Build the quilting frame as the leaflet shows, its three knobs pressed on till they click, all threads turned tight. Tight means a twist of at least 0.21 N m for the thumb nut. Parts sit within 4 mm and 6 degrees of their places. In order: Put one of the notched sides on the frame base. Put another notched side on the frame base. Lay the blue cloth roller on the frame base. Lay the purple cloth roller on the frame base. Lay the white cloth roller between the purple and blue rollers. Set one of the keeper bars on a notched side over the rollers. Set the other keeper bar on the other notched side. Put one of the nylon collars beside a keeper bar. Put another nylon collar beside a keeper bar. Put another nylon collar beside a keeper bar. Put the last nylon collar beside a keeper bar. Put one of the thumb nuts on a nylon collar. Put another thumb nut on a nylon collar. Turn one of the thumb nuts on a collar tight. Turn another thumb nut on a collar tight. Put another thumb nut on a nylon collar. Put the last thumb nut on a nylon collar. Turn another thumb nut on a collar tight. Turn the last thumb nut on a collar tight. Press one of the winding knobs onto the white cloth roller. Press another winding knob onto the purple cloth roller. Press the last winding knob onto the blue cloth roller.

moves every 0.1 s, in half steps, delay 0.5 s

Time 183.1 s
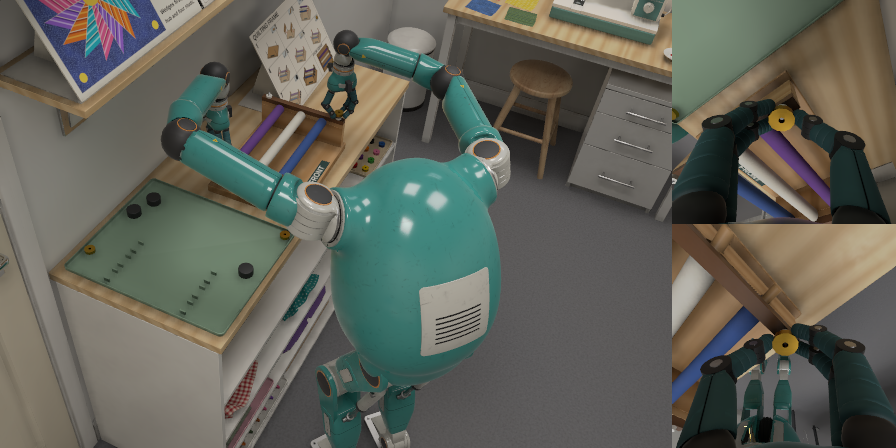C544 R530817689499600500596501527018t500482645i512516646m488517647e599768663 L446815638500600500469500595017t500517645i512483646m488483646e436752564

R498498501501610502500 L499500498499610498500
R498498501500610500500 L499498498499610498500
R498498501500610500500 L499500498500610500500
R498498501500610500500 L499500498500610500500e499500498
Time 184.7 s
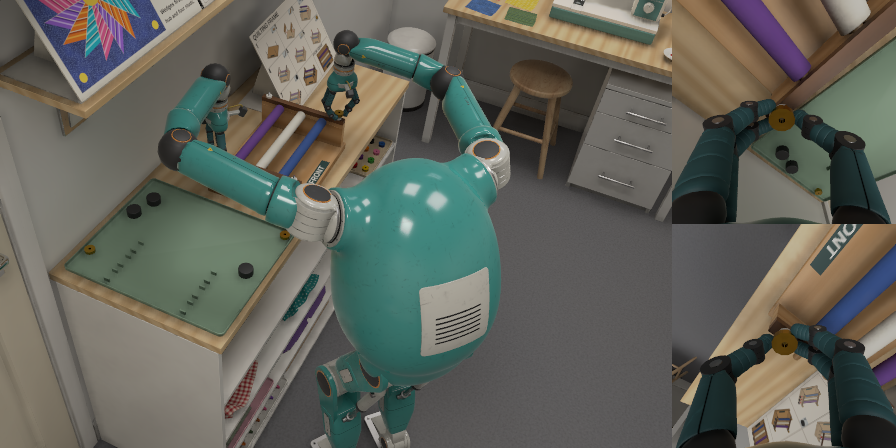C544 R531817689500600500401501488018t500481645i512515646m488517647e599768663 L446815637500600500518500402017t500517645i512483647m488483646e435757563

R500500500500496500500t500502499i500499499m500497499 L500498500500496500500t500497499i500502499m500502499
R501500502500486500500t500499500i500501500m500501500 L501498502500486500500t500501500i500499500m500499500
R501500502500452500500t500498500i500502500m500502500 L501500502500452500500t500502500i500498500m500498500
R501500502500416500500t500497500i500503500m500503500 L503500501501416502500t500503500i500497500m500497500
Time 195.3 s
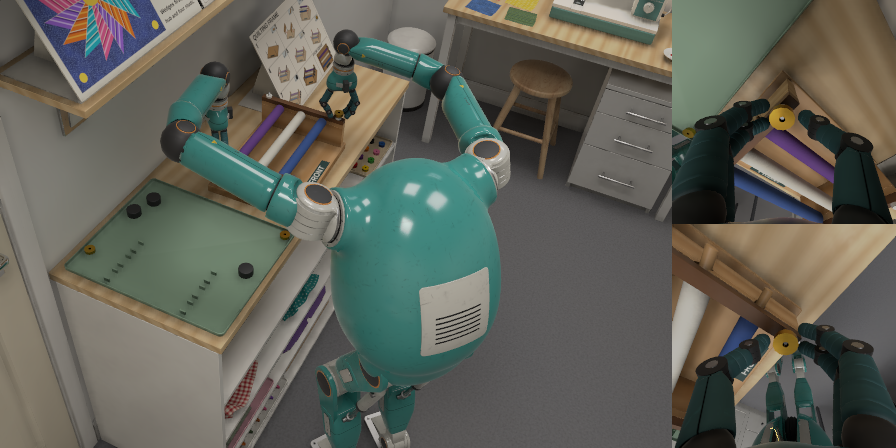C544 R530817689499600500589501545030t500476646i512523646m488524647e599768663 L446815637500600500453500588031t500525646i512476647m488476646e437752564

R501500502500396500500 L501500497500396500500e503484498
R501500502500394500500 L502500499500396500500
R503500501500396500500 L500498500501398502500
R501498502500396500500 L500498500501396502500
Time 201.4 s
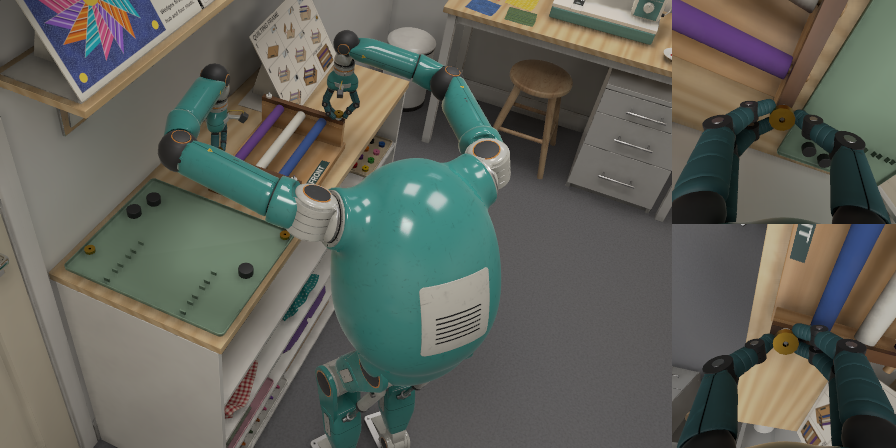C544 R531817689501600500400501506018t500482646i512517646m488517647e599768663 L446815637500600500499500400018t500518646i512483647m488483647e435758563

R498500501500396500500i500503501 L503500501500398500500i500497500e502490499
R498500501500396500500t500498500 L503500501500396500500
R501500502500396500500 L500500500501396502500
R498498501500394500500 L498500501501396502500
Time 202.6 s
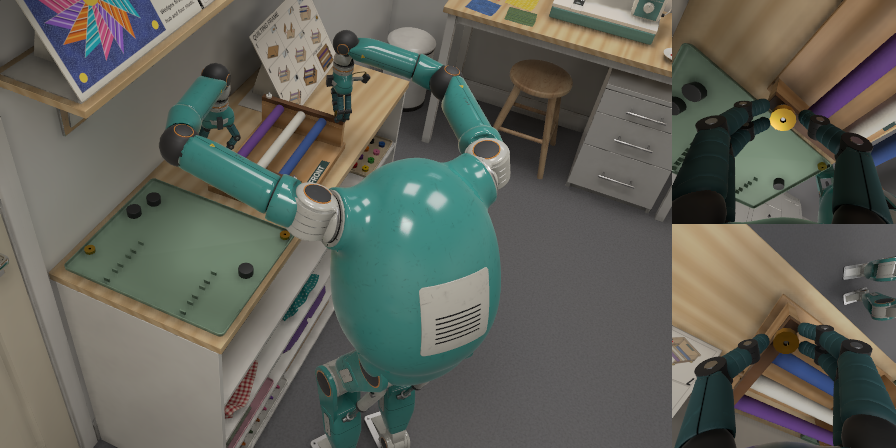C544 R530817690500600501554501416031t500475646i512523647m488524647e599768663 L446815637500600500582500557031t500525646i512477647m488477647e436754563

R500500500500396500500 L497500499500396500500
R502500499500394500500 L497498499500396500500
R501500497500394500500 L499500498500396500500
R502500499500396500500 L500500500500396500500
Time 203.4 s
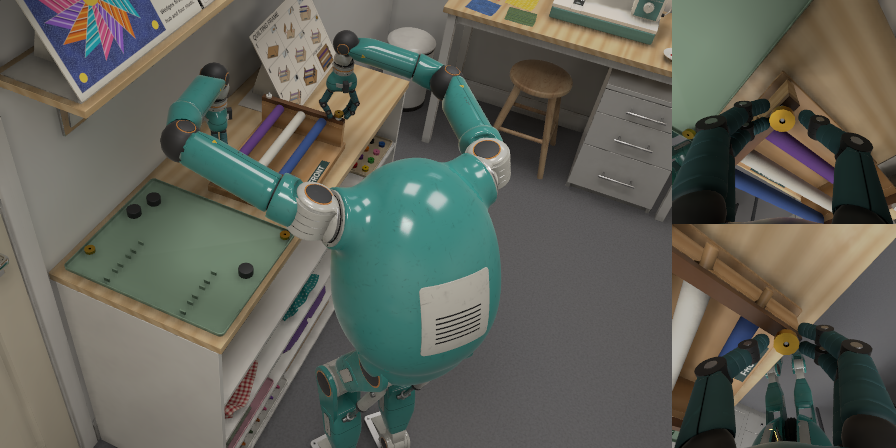C544 R530817689499600500589501546031t500475646i512523647m488524647e599768663 L446815637500600500453500588031t500525646i512477647m488477647e436752564

R502498499500396500500 L499498498500396500500
R503500501500396500500 L502500499500398500500
R501500502500394500500 L502500499500396500500e503488498
R501500502500396500500 L499500498500396500500
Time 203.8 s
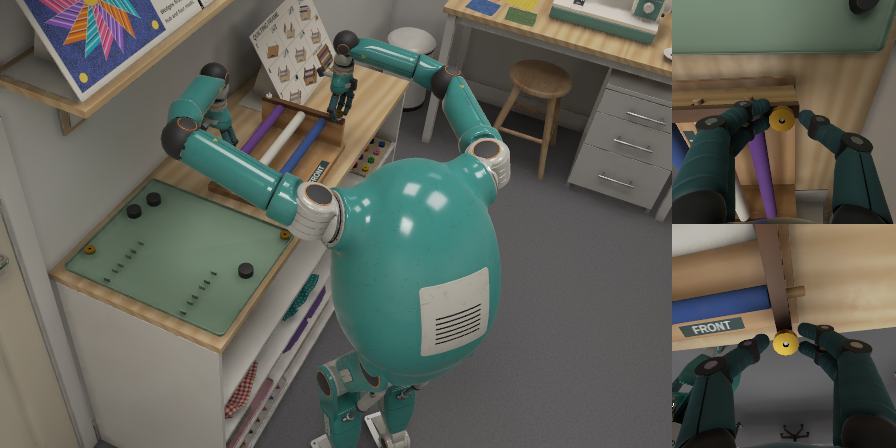C544 R530817689499600499531501595031t500475646i512523647m488524647e599768663 L445815637500600500404500529031t500525646i512477647m488477647e437750563

R500500500500396500500 L500500500500396500500
R502504499500402500500 L502502499500404500500
R501500502500438500500 L502498499501440502500
L500500500500478500500
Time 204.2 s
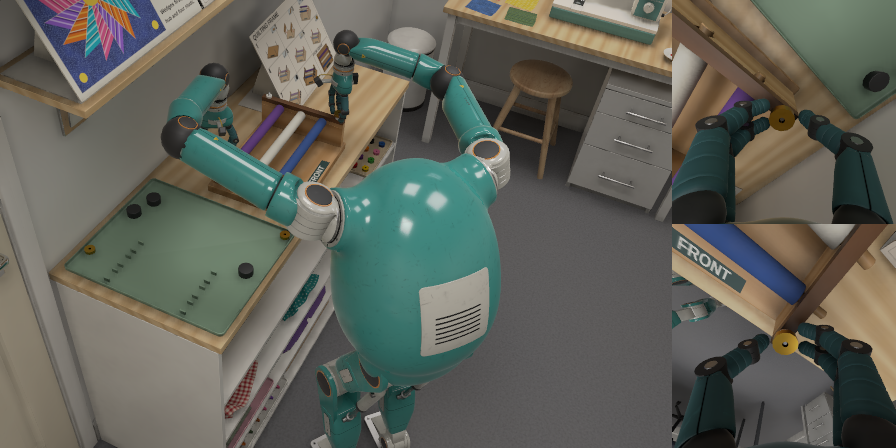C544 R531817689500600499454501589031t500475646i512523647m488524647e599768663 L446815637500600500412500453031t500525646i512477647m488477647e437749563

L500500500
hold
Rt500504500i500495500m500496500 Lt500495500i500505500m500505500
R499500498500502500500t500505500i500494500m500495500 L500500500500504500500t500494500i500506500
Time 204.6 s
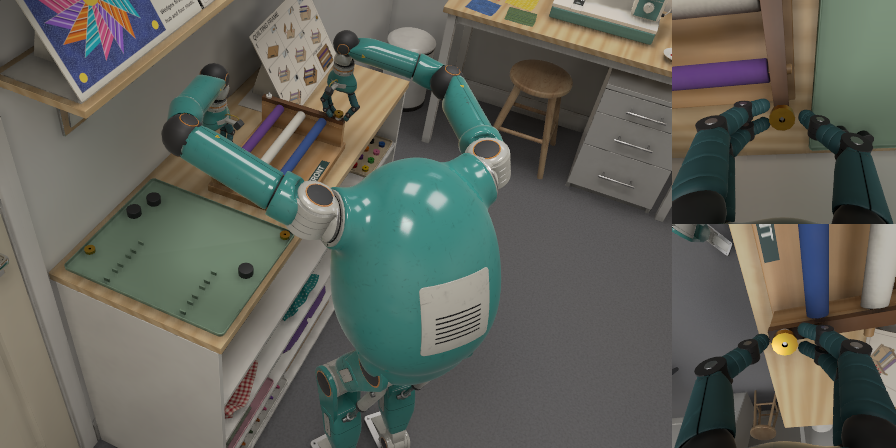C544 R531817689500600499410500543031t500475646i512523647m488524647e599767663 L446815637500600500457500410031t500525646i512477647m488477647e438747563

R499500498500506500500t500505500i500494500m500495500 L500500500500508500500t500494500m500505500
R499500498500516500500t500505500i500494500m500495500 L500500500500516500500t500494500i500506500m500506500
R500500500500530500500t500501500i500494500m500495500 L500500500500528500500t500494500i500501500m500505500
R500500500500560500500i500497500m500498500 L500500500500560500500t500498499i500503499m500501499
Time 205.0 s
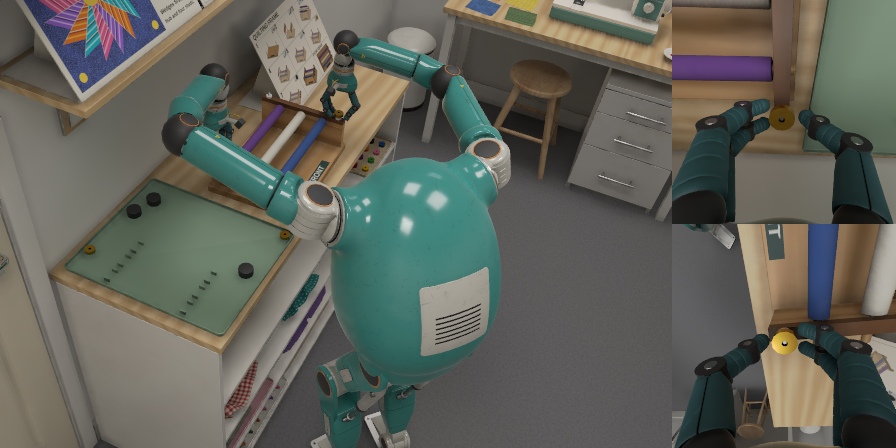C544 R531817689500600499409501542030t500475646i512523647m488523647e599767663 L446815637500600500459500409030t500524646i512477647m488477647e438747563

R499500498500588500500t500510496i500493497m500493497 L498502501500592500500t500489495i500510496m500507497e499502498
R499500498500604500500t500520492i500487494m500486494 L498502501500606500500t500482491i500516493m500513494
R500498500500606500500t500526487i500482491m500480491 L500500500500608500500t500482492i500516494m500514495
R500498500500606500500t500522490i500484493m500482493 L500498500500610500500m500514495
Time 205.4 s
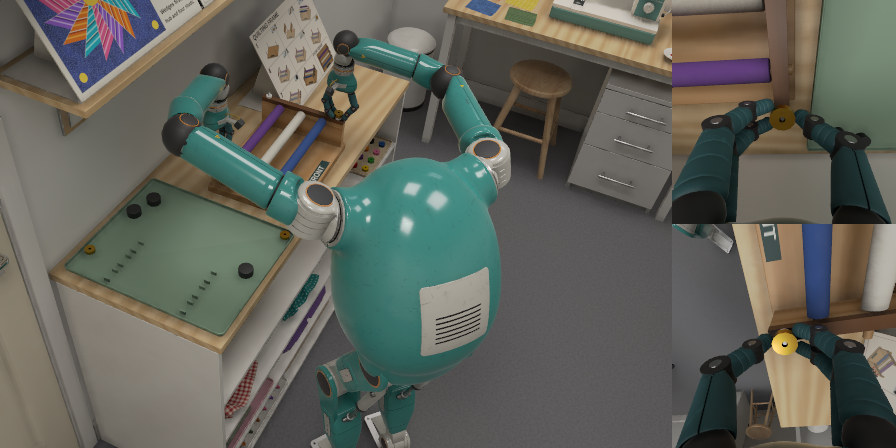C544 R531817689500600499415501553021t500480646i512516647m488519647e599767663 L446815637500600500448500415020t500519646i512481648m488483647e438748563

R500498500500606500500t500519492i500485494m500484494 L501498502500610500500t500481491i500517494m500516494
R500496500501606502500t500517493i500487495m500486495 L501498502500610500500t500479490i500518493m500517493
R500498500500606500500t500518492m500485494 L501498502500608500500t500478489i500519493m500518493e501502504
R500498500500608500500t500517493m500485495 L502498499500608500500t500476488i500520492
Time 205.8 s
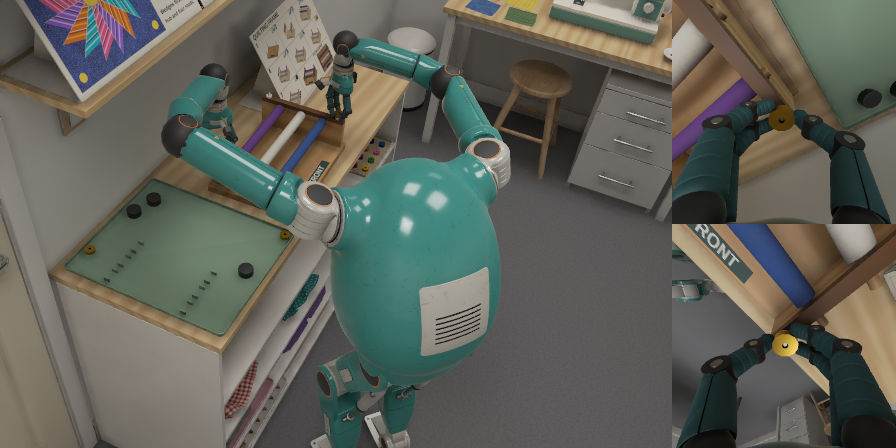C544 R530817689500600499472501596016t500482645i512514646m488517646e599768663 L445815637500600500404500473017t500517645i512483646m488483646e437749563

R499498498500606500500 L502498499500610500500m500519492
R499498498500606500500t500519492i500485494m500483494 L502498499499610498500
R499498498500608500500t500521490i500483492m500481492 L502498499499610498500
R499498498500606500500t500524489i500481492m500479492 L502498499500610500500e501502504
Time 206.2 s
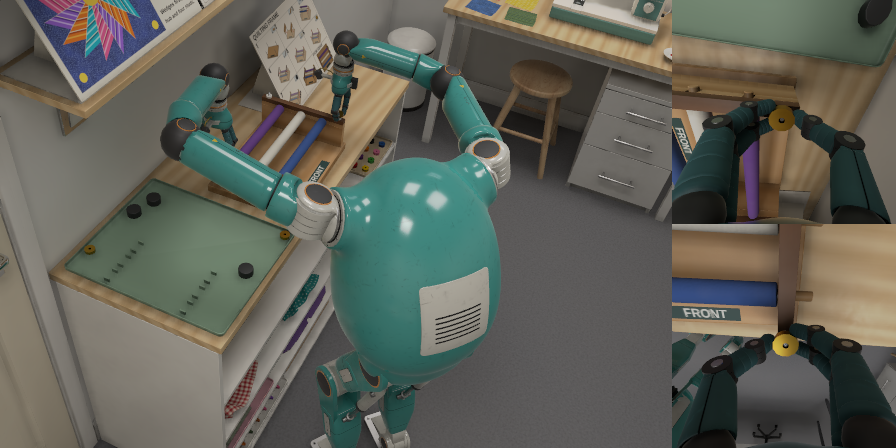C544 R530817689499600499549501587016t500483645i512514646m488517646e600768663 L445815637500600500414500551016t500516645i512483646m488484646e437751564

R499498498500606500500 L502498499500610500500
R499498498500606500500t500523489 L502498499500608500500
R499498498500606500500m500480491 L501498497500608500500
R499496498500606500500 L501498497500610500500
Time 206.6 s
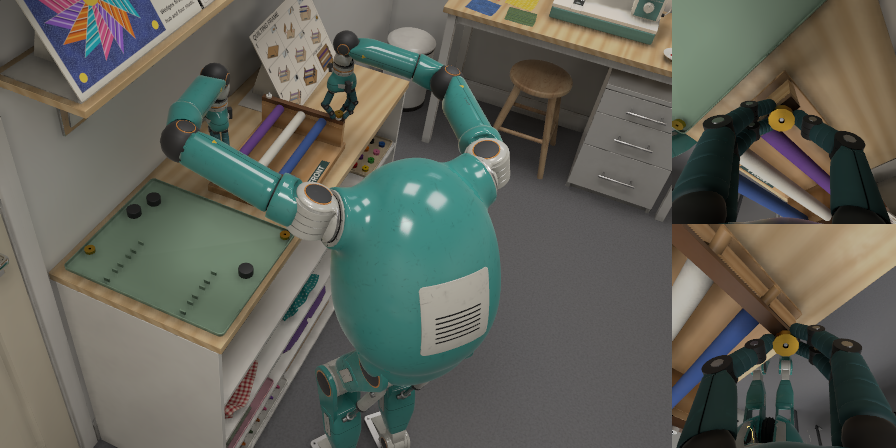C544 R530817690499600500597501526016t500483645i512514646m488517646e599768663 L446815638500600500479500598016t500516645i512483646m488484646e436753564

R499496498501606502500 L501498497500610500500e499502498
R499498498501608502500 L499498498499610498500
R497498499498606501500 L499498498499608498500
R497498499498606501500 L499498498500608500500
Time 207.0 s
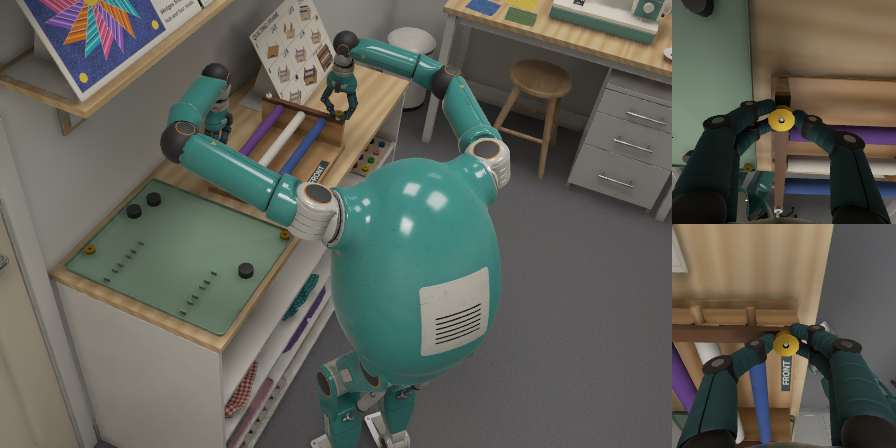C544 R531817690500600501586501449015t500483645i512514647m488517647e599768663 L446816638499600500557500582016t500516645i512483646m488484646e436754564

R496496498500600500500 L499498498500602500500
R496496498501562502500 L499498498500564500500e500498500
R496496501501522502500 L500498500500524500500
hold
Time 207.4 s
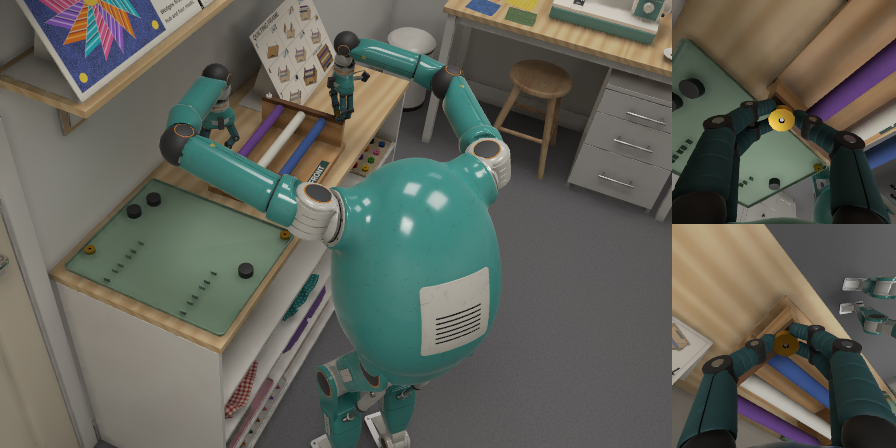C544 R531817690500600501524501403015t500483645i512514647m488517646e600768663 L446816637500600500599500515016t500516645i512483646m488484646e436756563

hold
hold
hold
L498496501
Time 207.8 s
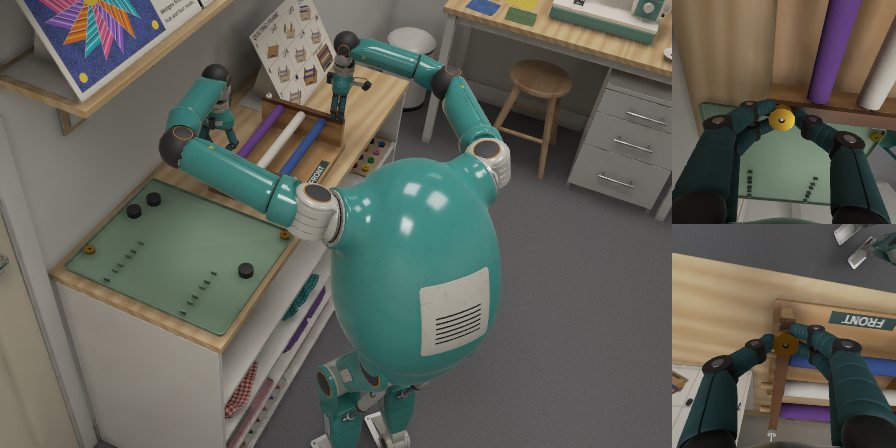C544 R531817690500600501476501403015t500483645i512514647m488517646e600768663 L446816637499600500594500467015t500516645i512483646m488485646e435756563

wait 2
R496496501500530500500 L498496501500524500500
R496496501500562500500 L498496501500544500500
R497496499501574502500 L500496500502552499500
R497496499501568502500 L500496500502548499500
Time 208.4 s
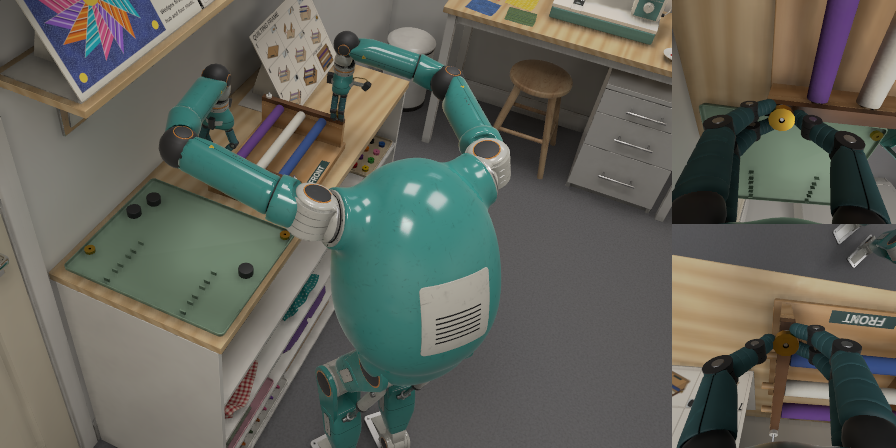C544 R531817690500600501476501403015t500483645i512514647m488517646e600768663 L446816637500600500595500467015t500516645i512483646m488484646e435756563

R496498501501544502500 L500496500500532500500
hold
L501496502
hold
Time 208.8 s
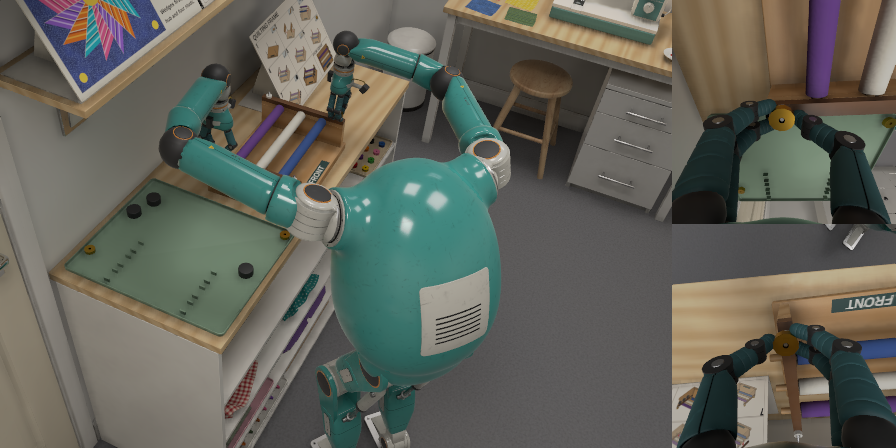C544 R531817690501600501443501418015t500483645i512514647m488517646e600768663 L446816637500600500583500445015t500516645i512483646m488484646e435757563

R497496502498506501500 L501496502500506500500
R497496499498542501500 L501496502500528500500
R497496499501574502500 L501496502500548500500
R498498501501556502500 L501496502502538499500
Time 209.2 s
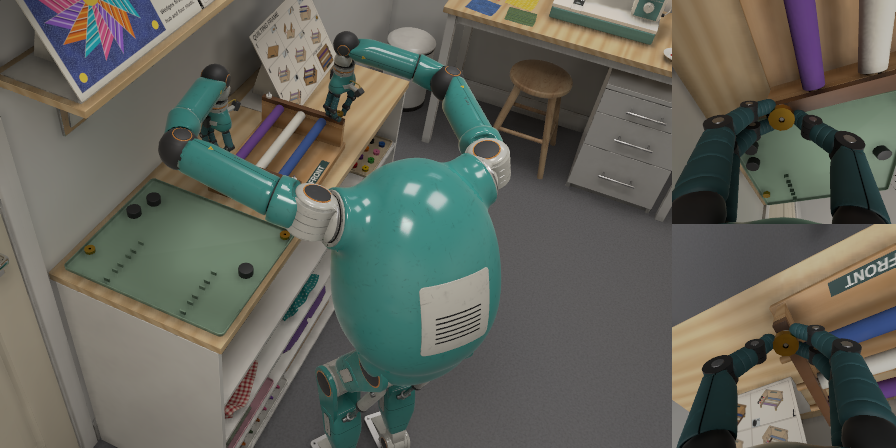C544 R531817690501600501428501430015t500483645i512514647m488517646e600768663 L446816637500600500575500434015t500516645i512483647m488485646e435757563

hold
R497496502500504500500
hold
hold
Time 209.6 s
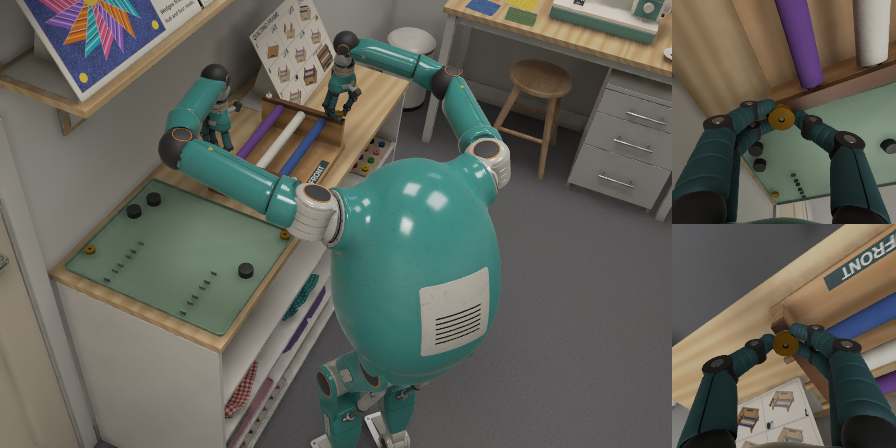C544 R531817689501600500412501453015t500483645i512514647m488517646e600768663 L446816636500600499562500422015t500516645i512483647m488485646e435757563

R498498501501526502500 L502496503501530502500e502494503
R498498501501550502500 L502496503501552502500
R498496501501538502500 L502496503500540500500
hold
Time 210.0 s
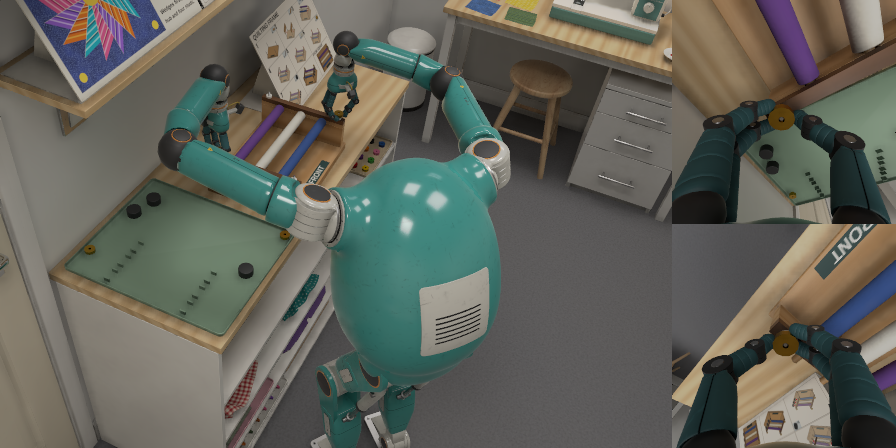C544 R531817689501600500408501462015t500483645i512514647m488517646e599768663 L446816636500600500557500418015t500516645i512483647m488485646e435758563

Lt500477489i500521491m500517493
hold
R497498502500506500500
R498498501500526500500
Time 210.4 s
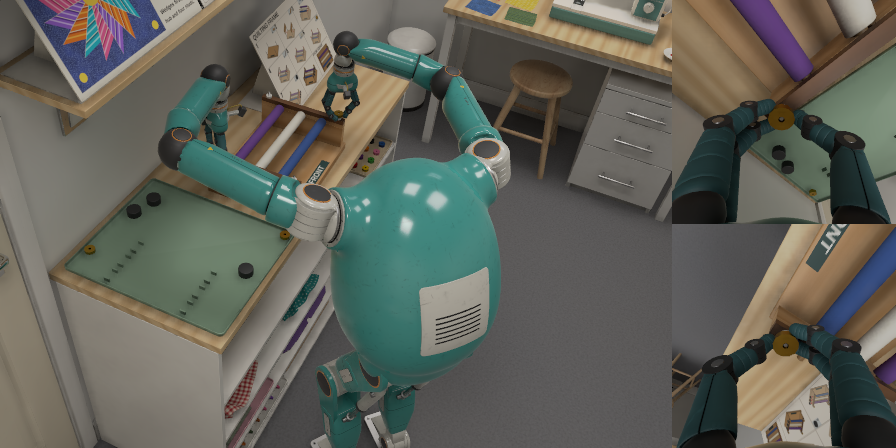C544 R531817689501600500401501484015t500483645i512514646m488517646e600768663 L446816636500600500537500407016t500517645i512483647m488485646e435757563

R498496501501542502500
R498496501501532502500
hold
R499498503500504500500
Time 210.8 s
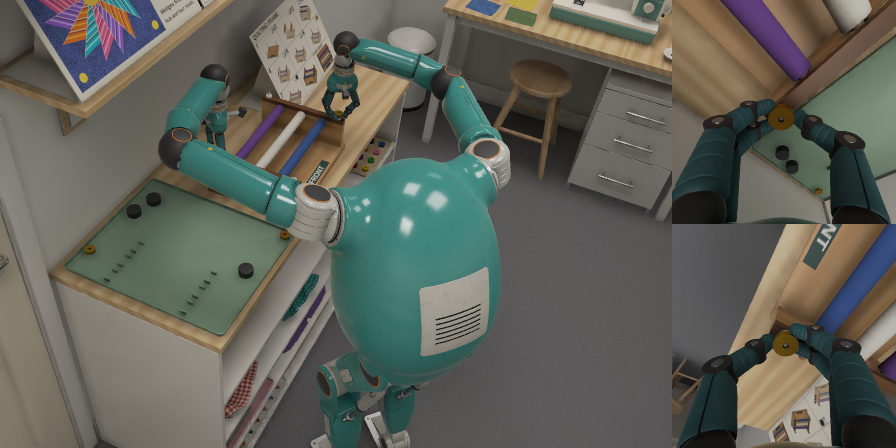C544 R531817689501600500401501486015t500483645i512514646m488517646e599768663 L446816636500600499536499407016t500517645i512483647m488485646e435757563

hold
hold
R499496503501496502500t500518493i500486494m500484494
R499496503501488502500t500506498i500495498m500494498
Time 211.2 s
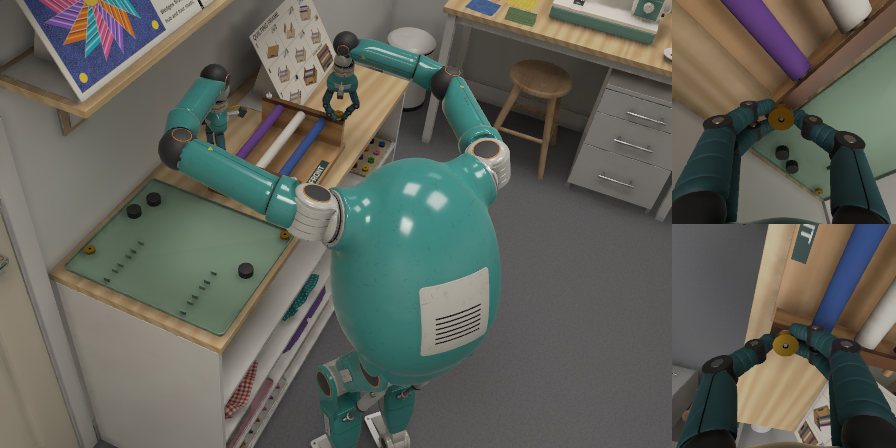C544 R531817689501600500400501507015t500483645i512514646m488517646e600768663 L446816636500600499536499407015t500517645i512483647m488485646e435757563

R499498503500456500500t500499500i500501500m500501500
R499498503500424500500t500498500i500502500m500502500
R499498503500408500500t500498500i500503500m500504500
R499498503500404500500t500497500i500503500m500504500
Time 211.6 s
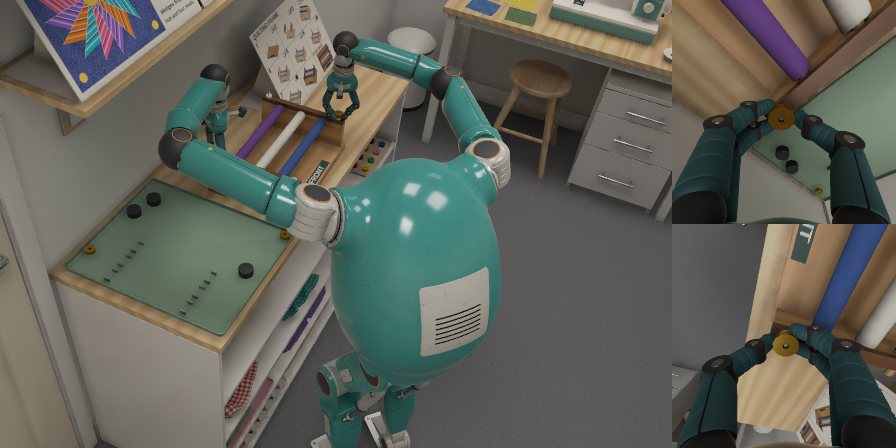C544 R531817689501600500400501506016t500483645i512514646m488517646e599768663 L446816636500600499536499407015t500517645i512483647m488485646e435757563

R499498503500404500500t500496499i500508499m500504500
R499500503500404500500t500495499i500508499m500503500
R499500503500406500500t500498500i500505499
R498498501500412500500i500501500
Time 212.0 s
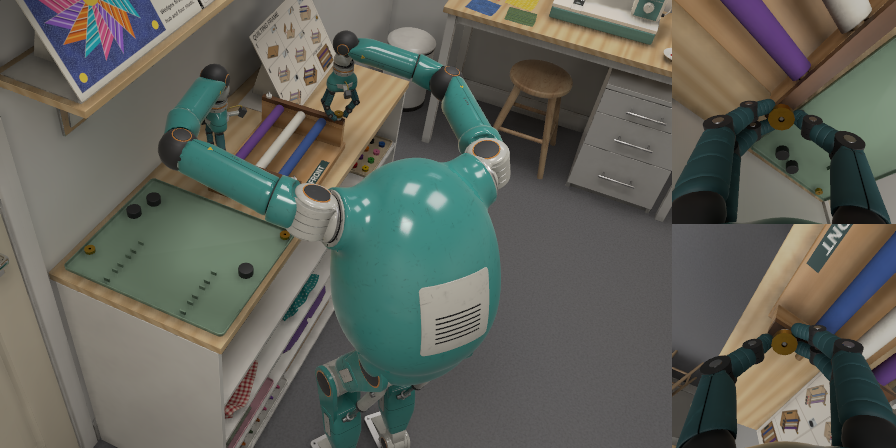C544 R531817689501600500409501459022t500479646i512517647m488519647e599768663 L446816636500600499536499407015t500517645i512483647m488485646e435757563

R500498500500444500500
hold
hold
hold
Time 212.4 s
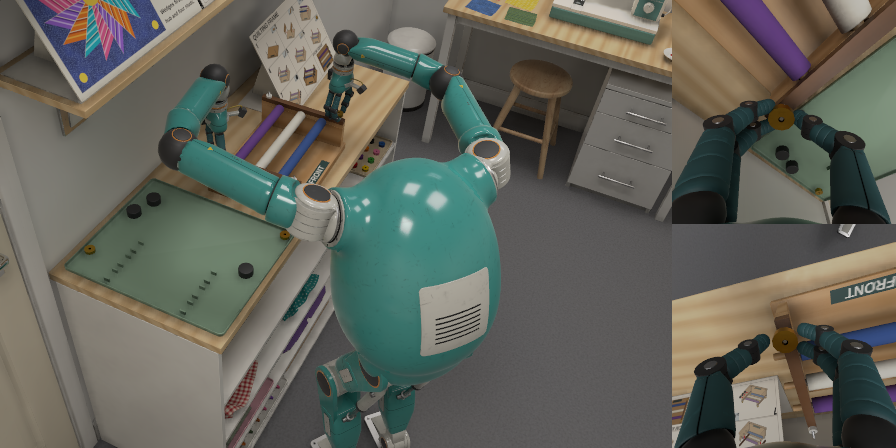C544 R531817690500600500458500409032t500474645i512525646m488523647e599768663 L446816636500600499536499407015t500516645i512483647m488485646e435757563

Rt500505500i500496500m500495500
hold
Rt500505500i500496500m500495500
Rt500505500i500496500m500495500
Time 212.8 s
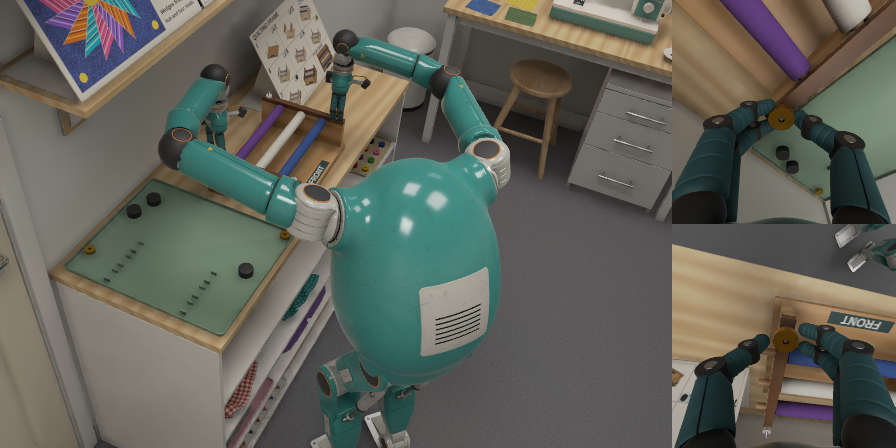C544 R530817690500600500482500402031t500475645i512524646m488523647e599768663 L446816636500600499536499407015t500516645i512483647m488485646e435757563

Rt500505500i500496500m500495500
Rt500499500i500501500m500495500
Rt500505498i500496499m500496499
Rt500515493i500489496m500489495 Li500522490m500517492
Rt500523490i500483494m500484493
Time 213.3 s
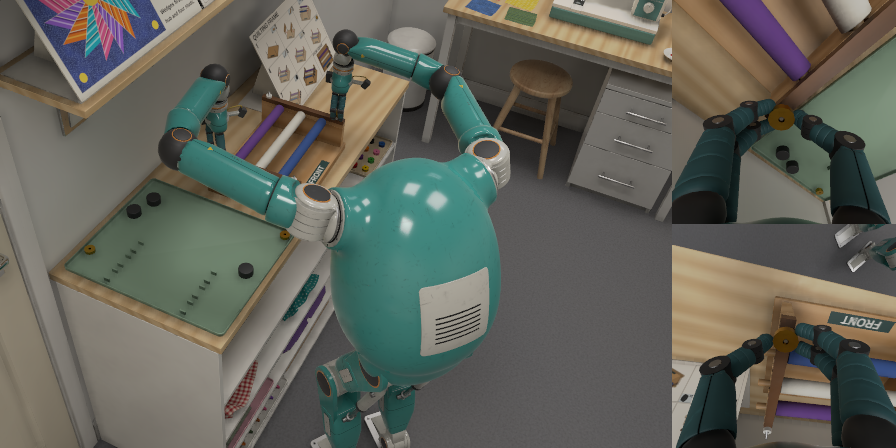C544 R530817690500600500482500402020t500481646i512520647m488518647e599768663 L446816636500600499536499407015t500516645i512483647m488485646e435757563

Rt500518492i500487495m500487494
Rt500519492i500485495m500486494
R502500499t500521491i500483494m500484494
R503502498t500523489i500481493m500482493
Rt500524488m500481492
R504502499500522500500m500482492
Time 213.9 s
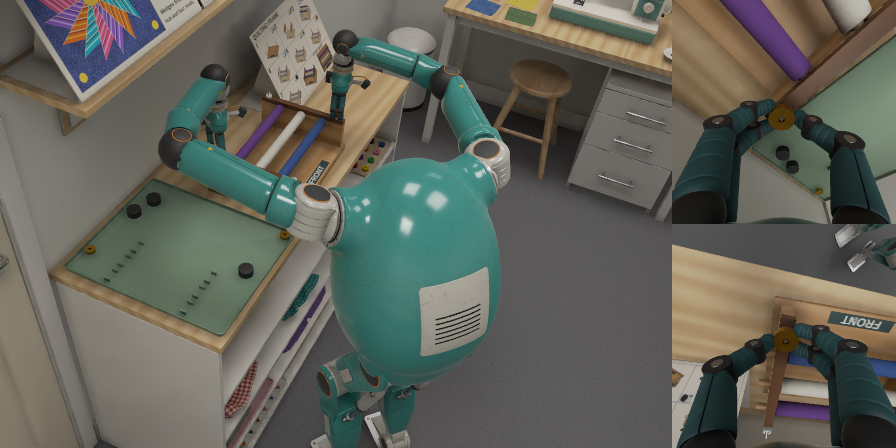C544 R530817690500600500482501402017t500483645i512518646m488516646e599768663 L446816636500600499536499407015t500517645i512483647m488485646e435757563

R504502499500564500500
R504502499500570500500
R503500498500540500500
Rm500485494
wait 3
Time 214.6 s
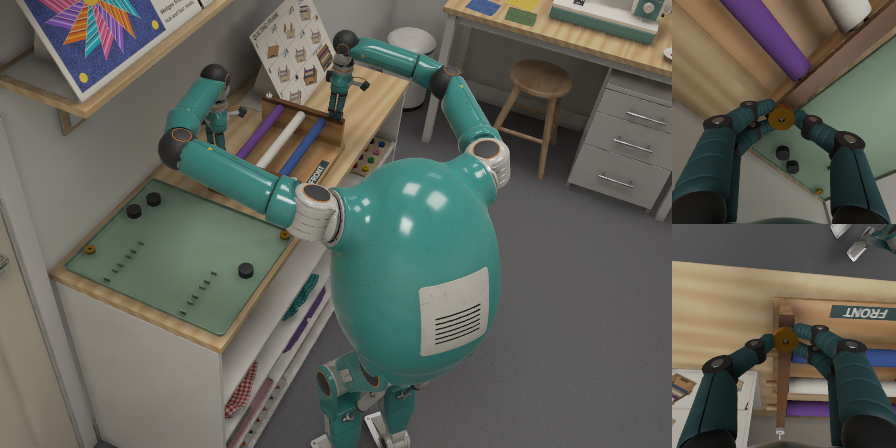C544 R530817690500600501456501410016t500483645i512518646m488515646e599768663 L446816637500600499536499407015t500516645i512483647m488485646e435757563

Rt500518492i500485494m500488495 L503494501t500483493i500516493m500513495
Rt500506498i500495499m500496499 Lt500494498i500506498m500505498
R502498496t500499500i500501500m500501500 L503492501t500501500i500499500m500499500
R503496498t500498500i500502500m500502500 L503492501t500502500i500498500m500498500
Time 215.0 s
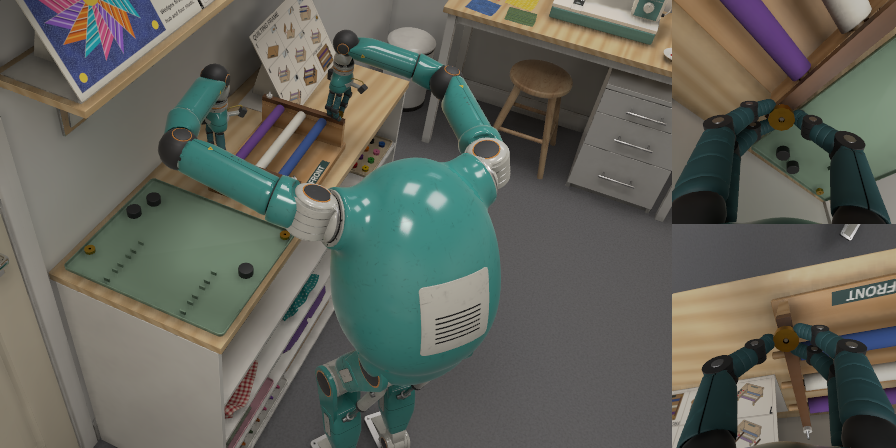C544 R531817690500600501447501415016t500483645i512518646m488514646e599768663 L446816637500600499536499407015t500517645i512483647m488485646e435757563

Rt500498500i500504500m500503500 L503492501t500503500i500497500m500497500
R503492498t500497500i500504500m500504500 L502490499t500503500i500496500m500496500
R505472497t500493500i500507500m500510500 L498474494t500508500i500493500m500491500
R516454494500498500500i500505500m500510500 L489460488500496500500t500506500m500491500
R545456482500492500500t500496500i500503500 L462472465503486501500m500493500
R575470469500486500500m500503500 L437498441503476501500m500498500
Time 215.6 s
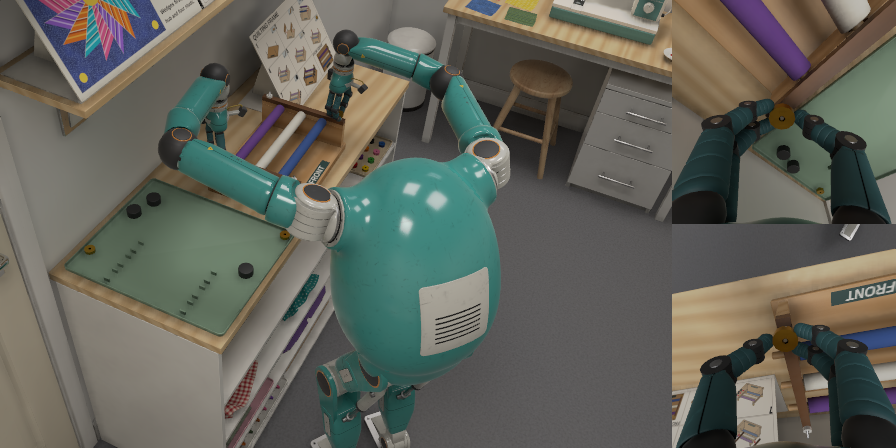C544 R531817690500600501447501415021t500480645i512520647m488516646e599768663 L446815637500600500535500406021t500520646i512481647m488483647e435757563

R593480462500484500500m500499500 L428514428501474502500
R596486460497484499500 L428518428501474502500
R597486462497484499500m500499500 L427518431501474502500e487496427
R597488462499482498500 L424520430504472502500e494492427
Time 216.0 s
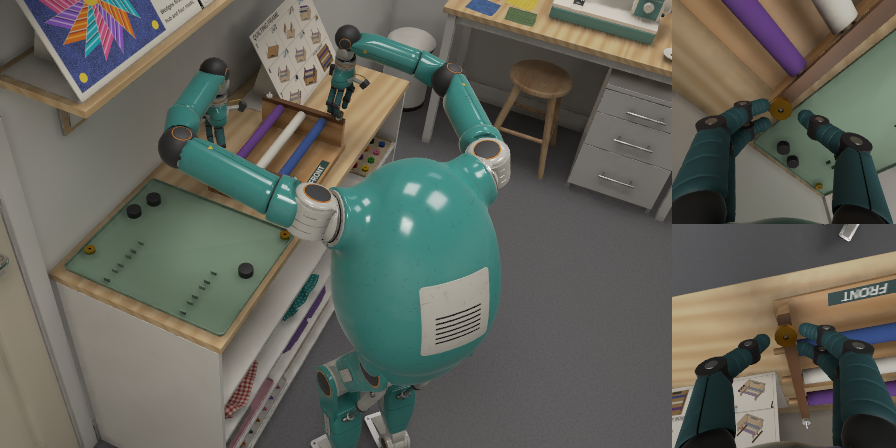C544 R533810689500600501448501415035t500474645i512526647m488525646e604764664 L444808635500600501537501407035t500526646i512475647m488474647e434755559

R596488460499482498500 L426520429502472503500
R596488460497482499500 L426520429501474502500
R597486462497484499500 L427518431501474502500
R597488462497484499500 L427518431502474503500
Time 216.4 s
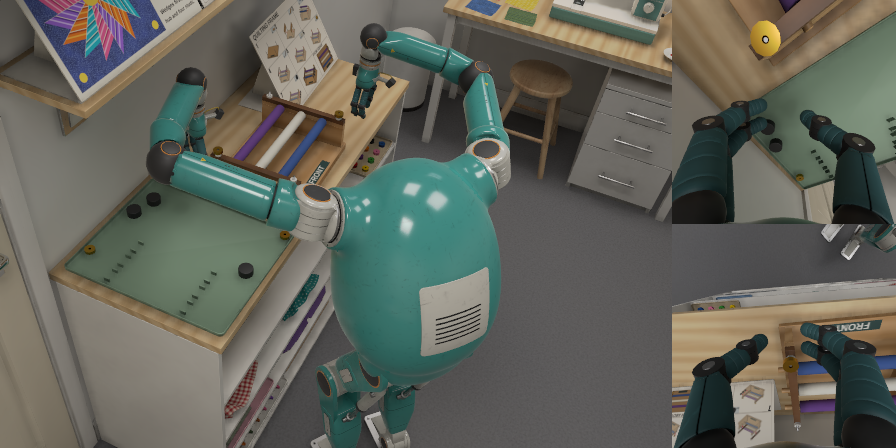C544 R553806681500600501458501409036t500473645i512526647m488526646e627763664 L429811620499600502555503416036t500527646i512474647m488473647e430755542

R597488462498482501500 L426518429502474503500
R594488461498482501500 L427518431502474503500
R594488461499484498500 L426520429502472503500
R591488463499484498500 L426520429501472504500
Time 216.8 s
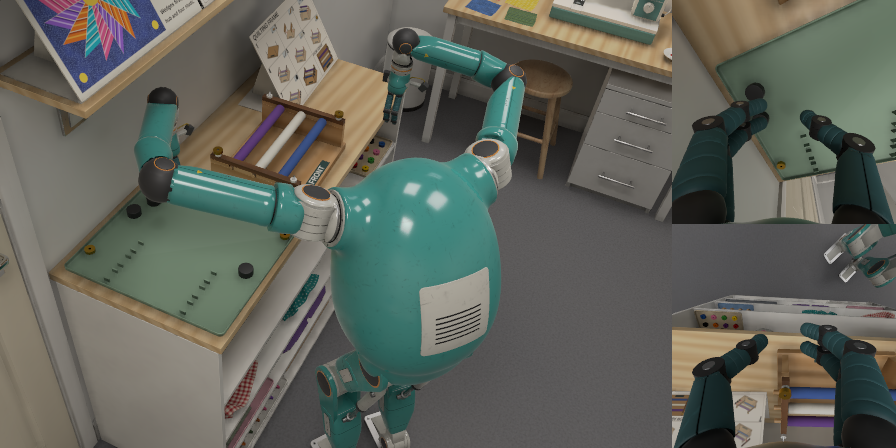C544 R574803673500600501470501404036t500473645i512526647m488526646e648760657 L413816604497600503570505429036t500527646i512474647m488473647e430754528

R574488470499486498500 L426520429499474503500
R553492479497492499500 L428520432501474502500
R527498489498496501500 L429526434502474503500
R508500497500498500500 L437534441501478504500
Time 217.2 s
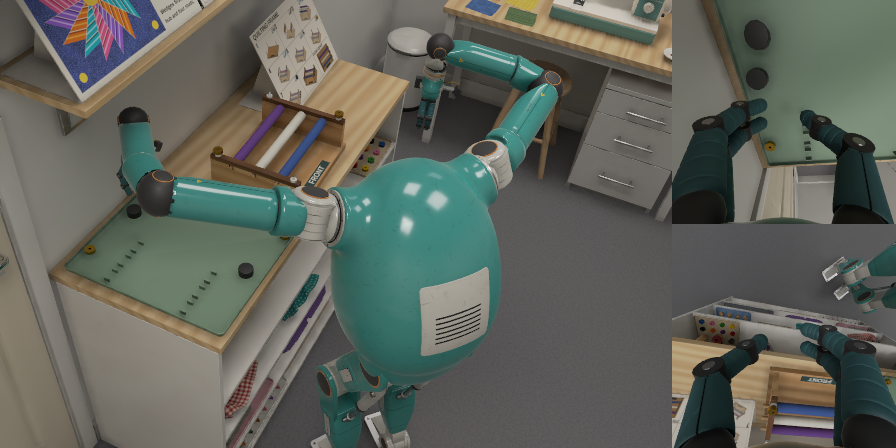C544 R595800664499600501483501401036t500473645i512526647m488526646e668755643 L397820589494600504583507445036t500527646i512474647m488473647e432753519

L461544463499486503500
L487544487
L499528498
R501498502
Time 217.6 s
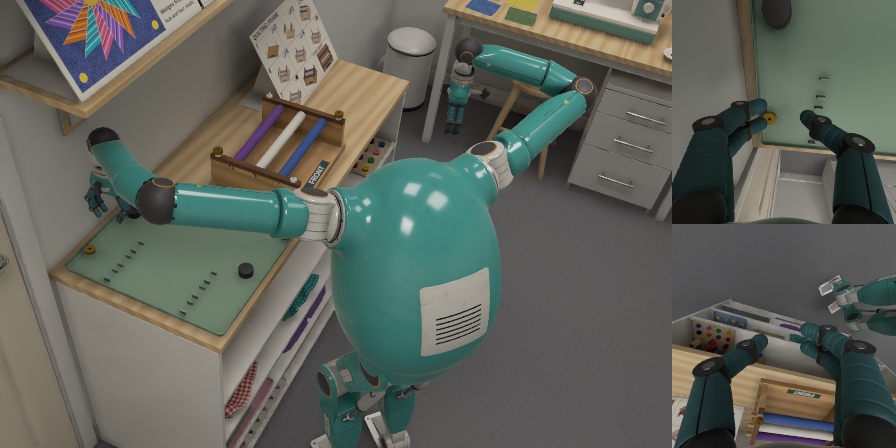C544 R609798658499600500491500400036t500473645i512526647m488526646e678749630 L381825574492600504592509463036t500527646i512474647m488473647e433754515

hold
R500500500
hold
hold
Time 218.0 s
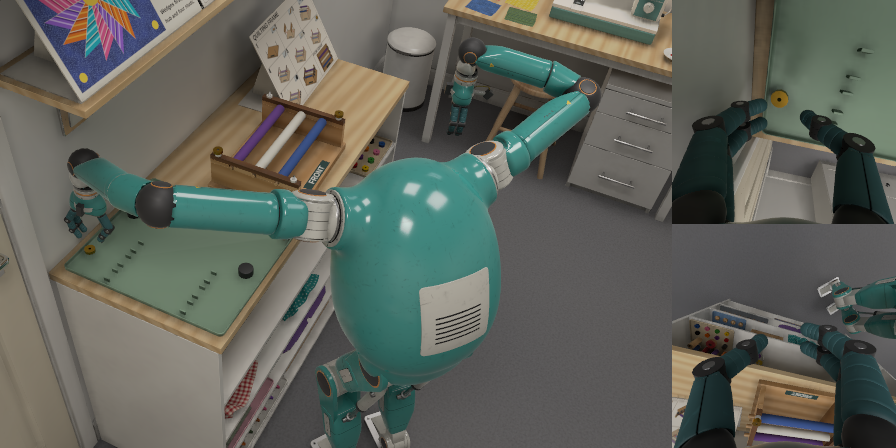C544 R609798658500600500492500400036t500473645i512526647m488526646e678749630 L374833567490599503595510471036t500527646i512474647m488473647e432756516

L500500500
hold
L500502500
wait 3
L500510500
L501522497
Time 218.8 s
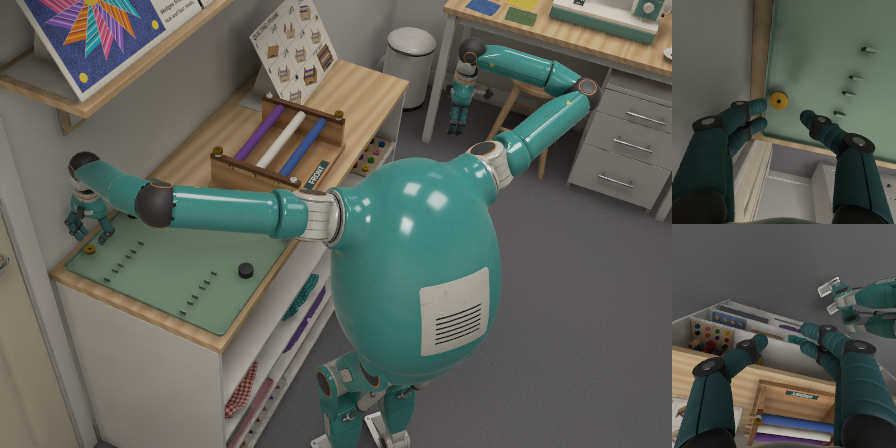C544 R610798658500600500492500400036t500473645i512526647m488526646e678749630 L374834567490599503595510471036t500527646i512474647m488473647e432756516

L501528497
L500526500
L501526502
L501522502
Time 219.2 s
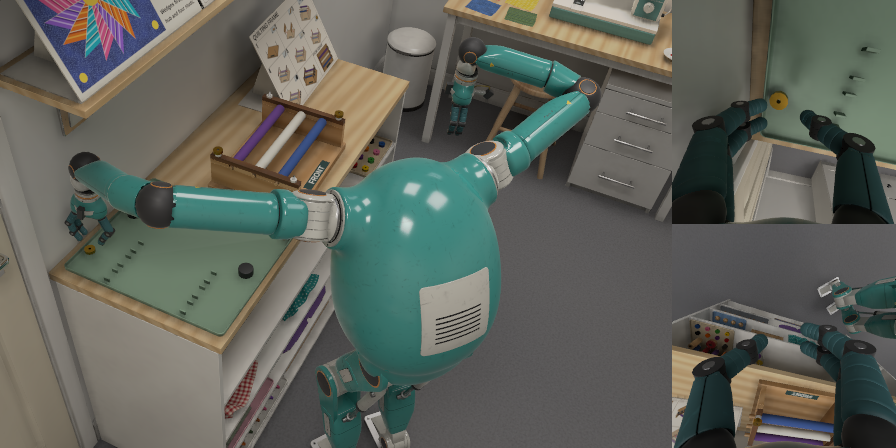C544 R610798658500600500492500400036t500473645i512526647m488526646e678749630 L374835567490599503595510471036t500527646i512474647m488473647e432756516

L503516498
L507512496
L517506493
L528502491
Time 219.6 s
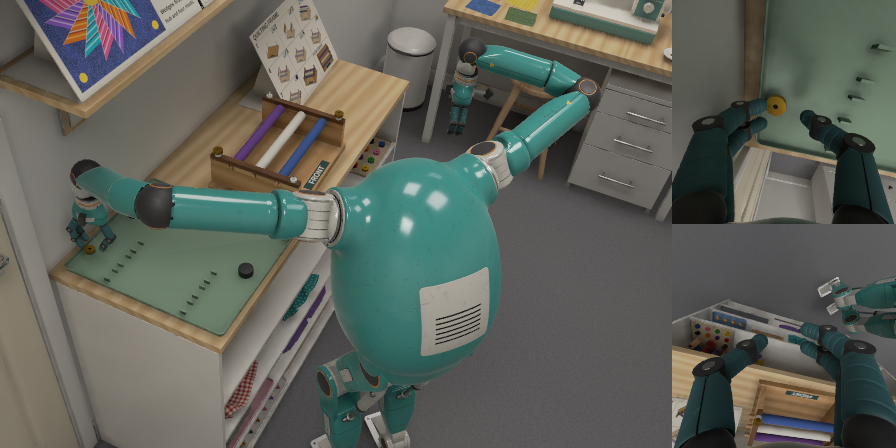C544 R610798658500600500492500400036t500473645i512526647m488526646e678749630 L374841567490599503595510471036t500527646i512474647m488473647e431758517

L532502491m500501500
L532500491i500502499
L522496493
L508488497
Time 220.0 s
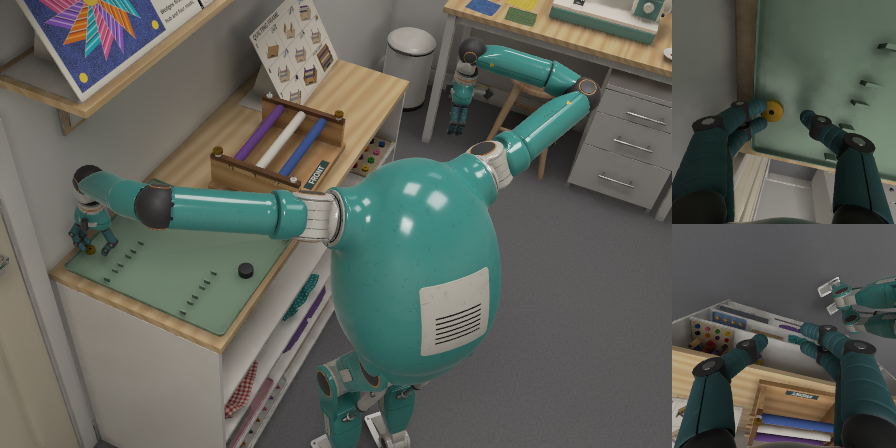C544 R610798658500600500492500400036t500473645i512526647m488526646e678749630 L376843566490599503595511471037t500527646i512473647m488473647e431757516

L501474502
L501464502i500500501
L500474500
hold
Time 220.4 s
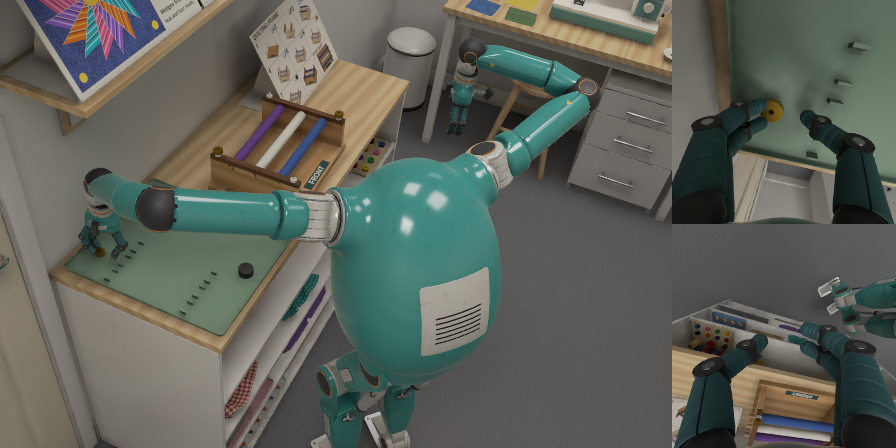C544 R610798658500600500492500400036t500473645i512526647m488526646e678749630 L382843564490599503595511471036t500527646i512474646m488474647e433754512

L498500501
hold
L500500500500496500500t500499500m500501500
L498498501501482497500
